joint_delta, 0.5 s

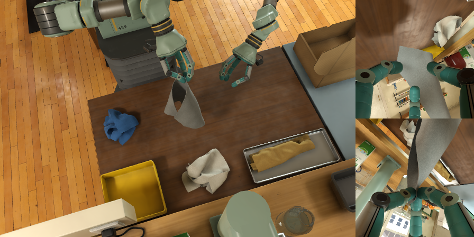R joints 131 2 -94 84 122 -92 4, 527 114 1188, 61 17 -78, -32 95 -4, 0, tips 0 -6 145, 7 7 146, -5 6 145. L joints 86 87 -85 118 137 -52 -118, 449 299 970, 42 -70 -57, 85 52 0, 44, tips 0 30 146, 26 -15 147, -26 -15 146. Torso joints 279. Base. Camera 1003 17 1953, -42 5 -91, 27 96 -7

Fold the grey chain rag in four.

R438552578519510492272500t500510494i496494496m503495497 L492459511423610418402501t500500500i500500500m500499500 B500500500
